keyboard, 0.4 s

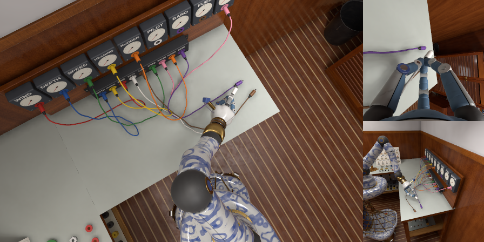R 189 1077 285, 37 54 75, 89 -43 -13, 0, tips 0 -6 149, 5 5 149, -7 4 149. Base. Camera 2018, 0 98 18, 100 0 0

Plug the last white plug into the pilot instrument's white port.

> a69 r43 w26 i1 q17 z7 thumb 0 3 -3 index -5 -3 -4 middle 4 -3 -4
